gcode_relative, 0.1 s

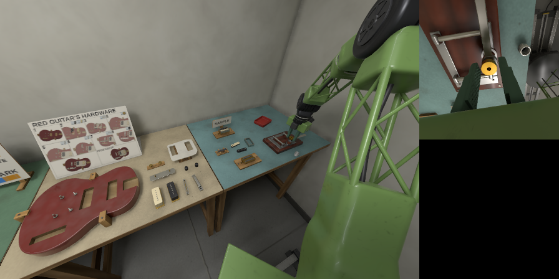R 826 44 72, 0 0 -100, -58 -82 0, 32. Base. Camera 17 230 635, 69 31 -65, 41 -91 0

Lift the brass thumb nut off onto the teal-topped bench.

G91 G1 X0.0 Y0.0 Z0.0 A0.0 B0.0 C-4.0 S38.5
